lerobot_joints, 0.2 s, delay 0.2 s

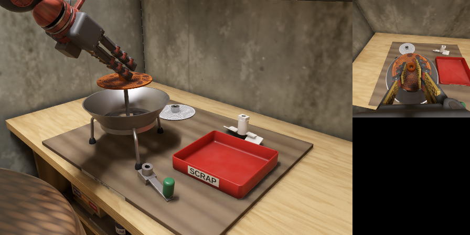R joints -22 -14 54 113 -120 31 -31, 560 86 223, 74 -17 -65, -22 -97 0, 26. Torso joints 261. Camera -39 -300 405, 84 35 -40, 38 -93 -2
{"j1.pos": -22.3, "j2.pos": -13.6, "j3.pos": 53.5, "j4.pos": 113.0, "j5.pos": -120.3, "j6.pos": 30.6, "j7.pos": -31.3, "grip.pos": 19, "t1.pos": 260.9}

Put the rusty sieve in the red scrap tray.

{"j1.pos": -22.4, "j2.pos": -13.8, "j3.pos": 51.3, "j4.pos": 114.1, "j5.pos": -118.0, "j6.pos": 30.2, "j7.pos": -33.7, "grip.pos": 10, "t1.pos": 260.9}
